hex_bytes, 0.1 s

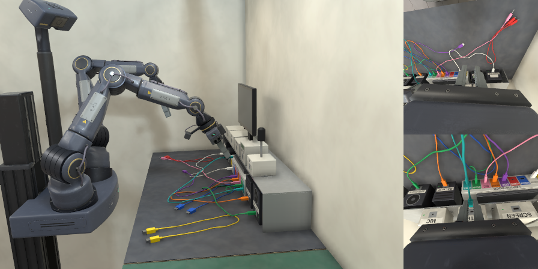R 84 356 1241, 51 86 3, -6 1 100, 11. L -172 247 1593, 31 95 -5, 13 1 99, 18. Base. Camera 521, -1 22 98, 100 4 0

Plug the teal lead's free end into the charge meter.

7DF800814800800800FFF800800800800800800D66800800800
